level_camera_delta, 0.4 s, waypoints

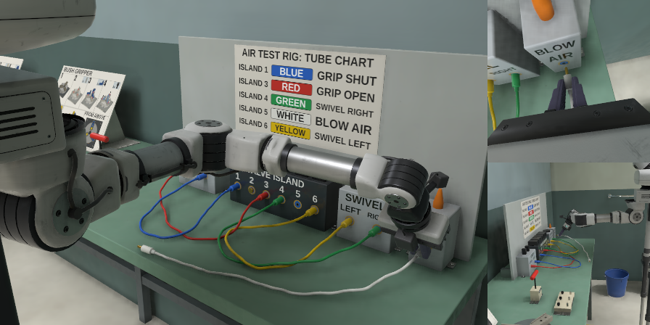R 337 460 813, 38 80 47, 76 1 -64, 13. Base. Camera 521, 0 33 95, 100 1 0

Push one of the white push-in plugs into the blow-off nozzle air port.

R501502504501500499487 B500500500
